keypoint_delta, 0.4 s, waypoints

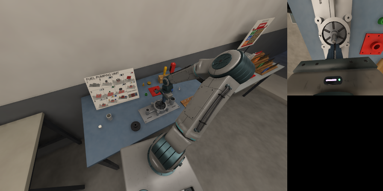R 174 647 514, 0 100 0, -45 0 89, 5. Base. Camera 759, 0 75 66, 100 0 0

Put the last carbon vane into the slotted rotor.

R500530500498500504502500496
